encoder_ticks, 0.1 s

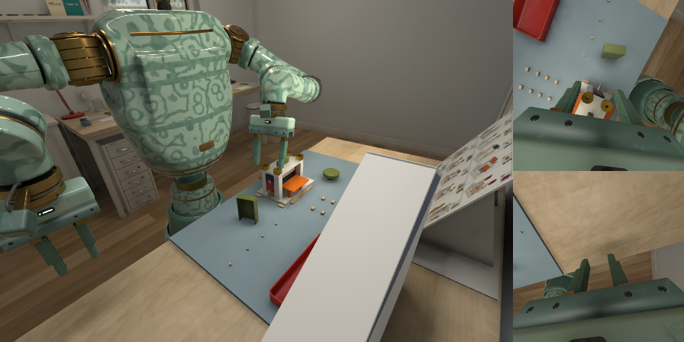R joints 104 87 -108 118 113 -95 65, 368 -427 159, 0 0 -100, -9 -100 0, 34. L joints 63 26 -68 118 98 -110 40, 396 21 150, 8 -29 -95, -97 -23 -1, 62. Torso joints 328. Base. Camera 777 -423 450, -61 63 -49, 74 67 -7
3228,3036,817,3394,3335,969,2792,34,2768,2340,1270,3386,3162,796,2505,62,328,0,0,2048

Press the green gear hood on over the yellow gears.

3227,3036,817,3393,3335,970,2790,34,2862,2190,1168,3250,3224,722,2656,65,328,0,0,2048
